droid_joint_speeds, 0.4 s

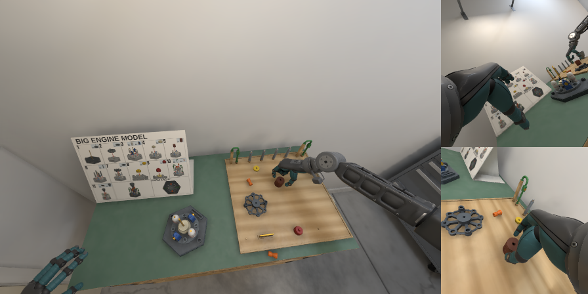R joints 52 64 -70 87 103 -45 -29, 546 -319 55, -14 15 -98, 76 65 -1, 30, tips 15 15 125, 15 77 125, 7 43 74, -10 40 66. L joints 93 132 -137 126 11 40 38, 299 376 150, 64 -42 -64, -55 34 -76, 96, tips 15 12 123, 21 -106 124, 4 -106 125, -13 -107 122. Torso joints 503. Base. Camera 235 -9 722, 62 -8 -78, -12 -99 0

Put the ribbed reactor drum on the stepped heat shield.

[-0.02, -0.01, 0.00, -0.02, 0.00, 0.01, -0.02, 0.78, 0.000, 0.015, 0.000, 0.000, -0.015, 0.000, 0.000, 0.000, 0.000, 0.000, 0.000, 0.000, 0.00, 0.00, 0.00, 0.00, 0.00, 0.00, 0.00, 0.00, 0.000, 0.000, 0.000, 0.000, 0.000, 0.000, 0.000, 0.000, 0.000, 0.000, 0.000, 0.000, 0.000, 0.000, 0.000, 0.000]
